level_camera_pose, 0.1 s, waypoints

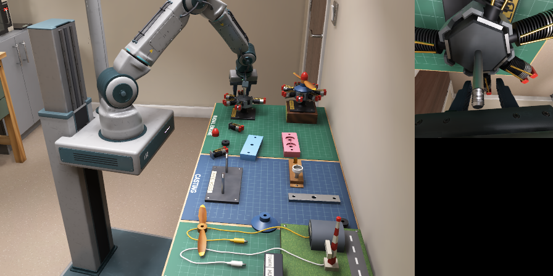R 136 658 1668, -4 89 45, -100 0 -8, 43. Base. Camera 1530, -1 47 89, 100 1 0
R534664667496589545400500492043 B500500500

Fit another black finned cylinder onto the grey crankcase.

R534664667496589546400500491049
